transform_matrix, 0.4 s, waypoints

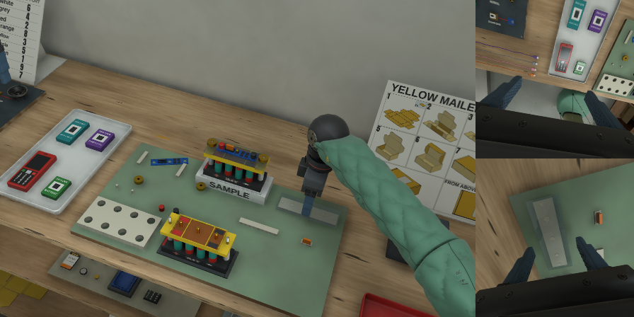R 891 -270 869, 0 0 -100, -100 2 0, 72. L 748 476 1112, 0 0 -100, 0 -100 0, 110. Camera 122 -286 1689, 70 19 -69, 33 -94 7
right matrix: -0.024 -1.000 0.000 0.891 -1.000 0.024 -0.001 -0.270 0.001 0.000 -1.000 0.869; gripper: 0.072
left matrix: 1.000 0.001 -0.002 0.748 0.001 -1.000 -0.001 0.476 -0.002 0.001 -1.000 1.112; gripper: 0.110

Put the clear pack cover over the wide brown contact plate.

right matrix: -0.024 -1.000 0.005 0.894 -1.000 0.024 -0.003 -0.272 0.003 -0.005 -1.000 0.840
left matrix: 1.000 0.001 -0.002 0.748 0.001 -1.000 -0.002 0.477 -0.002 0.002 -1.000 1.112
